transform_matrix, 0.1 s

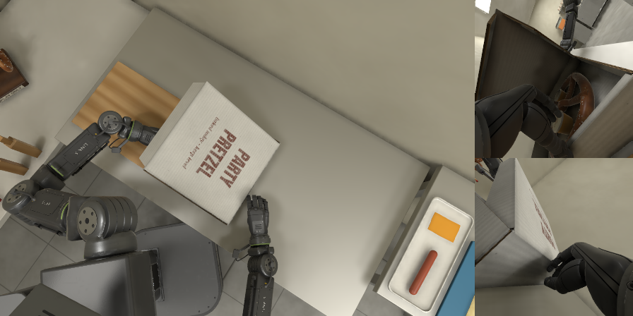R 397 225 39, 6 73 -68, 5 68 73, 6, tips 13 31 105, 19 53 107, 3 47 105, -11 48 103, -23 49 92. L 178 438 76, 53 3 -85, -68 61 -40, 43, tips 8 11 103, 18 -45 105, 4 -46 105, -11 -46 102, -23 -48 92. Base. Camera 335 149 1153, 4 20 -98, 99 -17 0
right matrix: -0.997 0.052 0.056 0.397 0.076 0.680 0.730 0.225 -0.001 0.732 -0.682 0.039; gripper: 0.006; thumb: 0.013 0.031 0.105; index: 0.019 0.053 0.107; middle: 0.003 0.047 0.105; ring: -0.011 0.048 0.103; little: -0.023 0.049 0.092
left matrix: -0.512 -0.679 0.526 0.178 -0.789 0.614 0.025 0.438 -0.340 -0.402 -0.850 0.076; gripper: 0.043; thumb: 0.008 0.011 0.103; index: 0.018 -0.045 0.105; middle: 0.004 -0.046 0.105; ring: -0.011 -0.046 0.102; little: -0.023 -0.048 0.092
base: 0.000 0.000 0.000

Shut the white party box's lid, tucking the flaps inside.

right matrix: -0.997 0.050 0.055 0.396 0.074 0.679 0.730 0.225 -0.001 0.732 -0.681 0.039; index: 0.019 0.052 0.107; ring: -0.011 0.048 0.102; little: -0.023 0.050 0.092
left matrix: -0.520 -0.688 0.505 0.151 -0.782 0.622 0.043 0.472 -0.344 -0.373 -0.862 0.095; gripper: 0.038; thumb: 0.008 0.004 0.104
